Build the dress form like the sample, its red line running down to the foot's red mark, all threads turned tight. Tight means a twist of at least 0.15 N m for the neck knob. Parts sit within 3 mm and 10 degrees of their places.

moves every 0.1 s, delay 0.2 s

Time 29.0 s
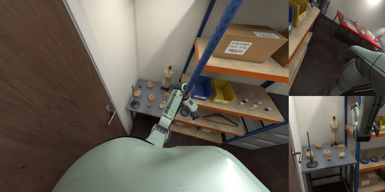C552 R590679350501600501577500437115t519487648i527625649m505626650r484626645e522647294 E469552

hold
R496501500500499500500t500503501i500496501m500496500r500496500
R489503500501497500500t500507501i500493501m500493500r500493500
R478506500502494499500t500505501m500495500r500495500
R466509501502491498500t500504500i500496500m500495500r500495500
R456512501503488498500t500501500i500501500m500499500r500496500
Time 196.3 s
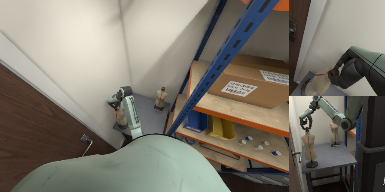C552 R440674357500600500406500535013t519533649i522578651m508553584r487551575e493658280 E521552

Rt493498500i506502500
Rt486502500i513497500
Rt482507500i516492500
Rt486510500i513491500
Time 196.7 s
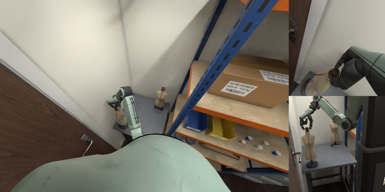C552 R440674357500600500406500535020t518530649i523583651m508553584r487551575e493659280 E521552

Rt495510499i505491499
Rt505512499i497490498
Rt510512499i494488497
Rt510506500i494492498
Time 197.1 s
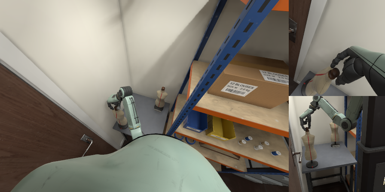C552 R440674357500600500406500535006t500538649i540574651m508553584r487551575e493659280 E521552

Rt510505500
Rt511505499i494493497
Rt511506499i493493497
Rt512506498i492493497
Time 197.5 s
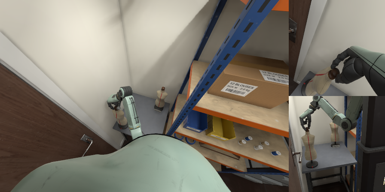C552 R440674357500600500406500535003t504541649i536572651m508553584r487551575e493658280 E521552

Rt513507498i492492497
Rt513509497i493491497
Rt512510497i494490497
Rt510511497i495489497
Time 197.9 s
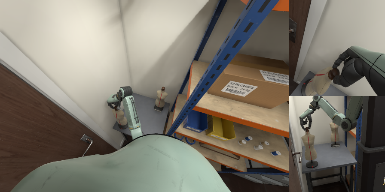C552 R440674357500600500406500535010t511536649i529577651m508553584r487551575e493658280 E521552

Rt504499500i496501500
Rt502497500i498504500
Rt501496500i500505500
Rt496497499i504503499
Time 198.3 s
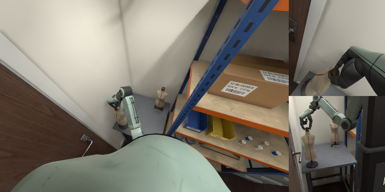C552 R440674357500600500406500535014t519533649i520579651m508553584r487551575e493658280 E521552

Rt489500500i511499500
Rt483506500i516494500
Rt483509500i515491500
Rt491510499i508491499
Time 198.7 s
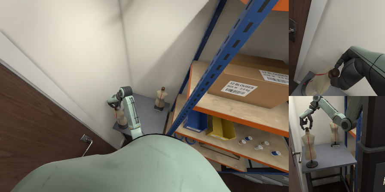C552 R440674357500600500406500535020t515530649i525583651m508553584r487551575e493659280 E521552

Rt502511499i500490499
Rt508512499i494489498
Rt509510499i493489497
Rt510506500i495492498
